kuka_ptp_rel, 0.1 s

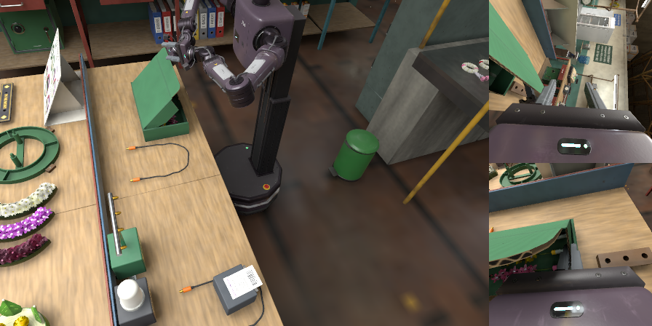R joints 92 70 -125 131 -15 -55 -62, 489 -222 156, 76 -1 -64, -5 -100 -5, 2. L joints 88 45 -109 135 15 -47 -8, 463 -62 343, 73 -65 -19, 19 -8 98, 56. Torso joints 831. Base. Camera 680 1289 1187, -29 -57 -76, -93 35 9

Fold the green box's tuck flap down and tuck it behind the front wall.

R: GRIP(0.3)
L: PTP_REL {A1 -2.42, A2 -2.58, A3 -2.90, A4 -1.36, A5 10.62, A6 0.36, A7 -8.16}
